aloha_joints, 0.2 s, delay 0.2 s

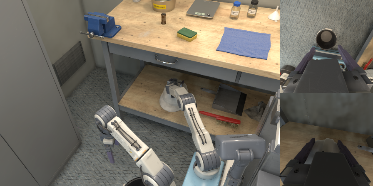R joints 50 64 59 87 -29 -70, 672 -840 134, 10 -88 -46, -99 -12 1, 80. L joints -17 19 47 0 114 34, 653 73 478, 0 0 -100, 29 -96 0, 80. Torso joints 115. Camera 239 538 1420, 35 -62 -70, -90 -43 -6
[-0.290, 0.324, 0.823, 0.002, 1.993, 0.590, 1.00, 0.876, 1.125, 1.032, 1.525, -0.508, -1.229, 1.00, 0.115]

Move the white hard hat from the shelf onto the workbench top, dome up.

[-0.290, 0.325, 0.821, 0.002, 1.994, 0.590, 1.00, 0.800, 1.014, 1.285, 1.412, -0.627, -0.986, 1.00, 0.114]
